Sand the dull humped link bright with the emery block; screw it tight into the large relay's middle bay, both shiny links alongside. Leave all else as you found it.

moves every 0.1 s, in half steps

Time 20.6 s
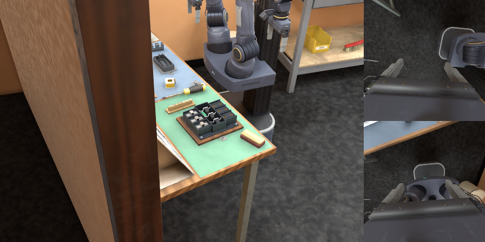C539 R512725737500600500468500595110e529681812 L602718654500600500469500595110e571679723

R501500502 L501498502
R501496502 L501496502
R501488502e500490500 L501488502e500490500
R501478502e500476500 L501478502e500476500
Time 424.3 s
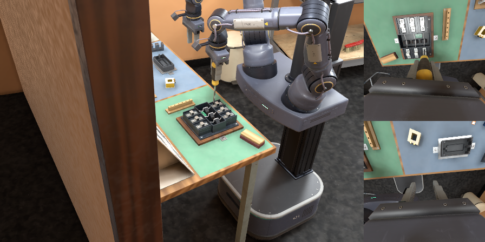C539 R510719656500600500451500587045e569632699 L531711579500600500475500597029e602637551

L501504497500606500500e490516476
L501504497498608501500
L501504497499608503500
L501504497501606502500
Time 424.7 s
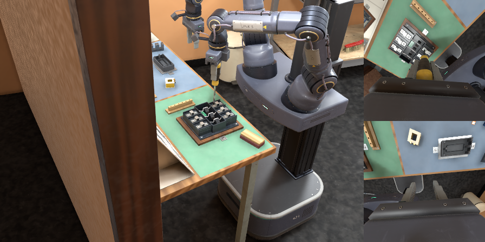C539 R510719656500600500451500587045e569632699 L530711579500600500552500585029e601640546

L500504500501604502500
L500504500499606503500e488518475
L500506500501606502500
L500504500501606502500
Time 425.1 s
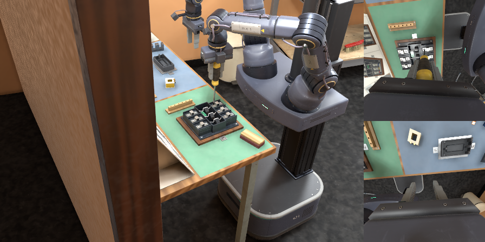C539 R510719655500600500451500587045e569632699 L530711579501600500597499523029e598644542

L500504500501606502500
L501504502501606502500
L501506502501604502500
L503504501501606502500e485528474
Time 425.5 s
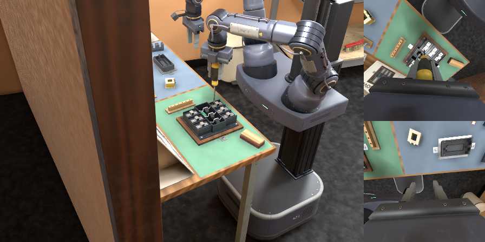C539 R510719655500600500451500587045e569632699 L530711579500600500585499447029e596647538

L503504501502600499500
L502498499502564499500
L503490501502514499500
L503490501500460500500
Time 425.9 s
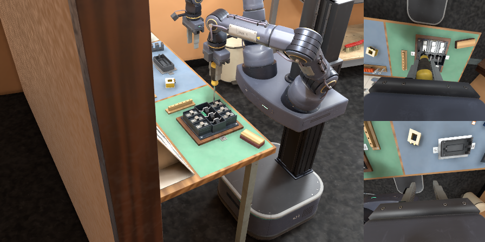C539 R510719655500600500451500587045e569632699 L530710579501600500553500415029e594651534

L504494500498416501500
L504496499499400503500
L502498499501398502500
L502498499500398500500
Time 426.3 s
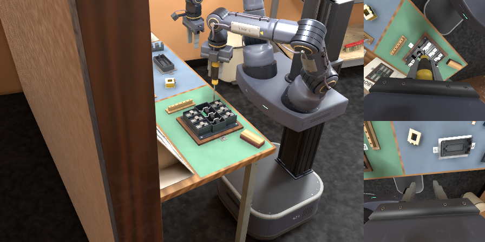C539 R510719655500600500451500587045e569632699 L530710579500600500595500470029e597646539

L504498499500398500500e507486517
L504498500500396500500
L504498500500396500500
L503498501500396500500
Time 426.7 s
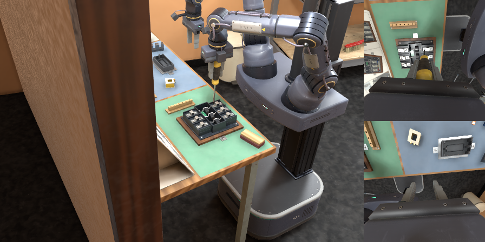C539 R510719655500600500451500587045e569632699 L530710579500600500588500547029e600642543

L503498501500396500500
L504498499500396500500
L503498501500398500500
L503498501500396500500
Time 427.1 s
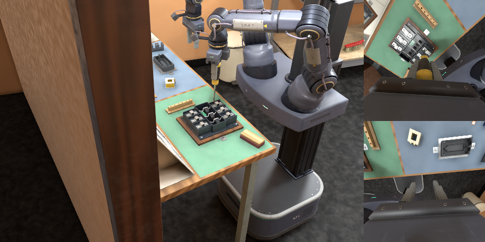C539 R510719655500600500451500587045e569632699 L530710579500600500528500596029e601639548

L503498501500396500500
L503498501500394500500e505492513
L503500501500396500500
L503500501500394500500
